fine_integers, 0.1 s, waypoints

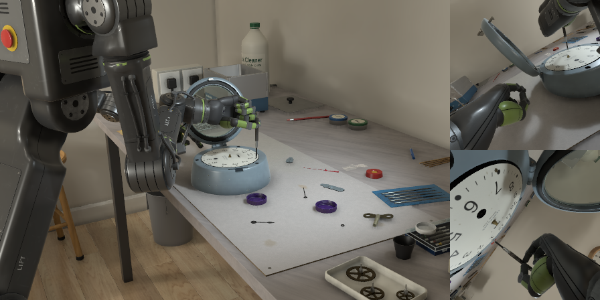R 460 -227 151, 22 -96 -15, 97 23 -9, 0, tips 17 36 107, 19 52 107, 7 45 63, -10 43 56, -22 42 51. L 448 44 26, 15 -34 -93, -83 47 -31, 0, tips 33 -78 94, 29 -110 122, 5 -40 64, -10 -38 59, -22 -37 54. Base. Camera -638 -989 554, 74 59 -33, 61 -79 -4
46045,-22731,15071,10842,14906,-10452,0,1744,3607,10656,1911,5207,10747,668,4549,6256,-1019,4291,5621,-2190,4189,5117,44843,4386,2599,14845,-26645,5874,0,3321,-7794,9447,2899,-10991,12165,513,-4025,6405,-999,-3756,5886,-2198,-3737,5447,0,0,0

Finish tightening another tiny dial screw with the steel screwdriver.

46085,-22707,15334,10613,15036,-10286,0,1857,4895,10062,2312,3708,9440,667,4555,6255,-1066,4248,5565,-2121,4099,5194,44878,4281,2605,14848,-26660,5855,0,3321,-7789,9444,2894,-10988,12167,512,-3943,6483,-1007,-3793,5852,-2160,-3732,5585,-35,-20,-4
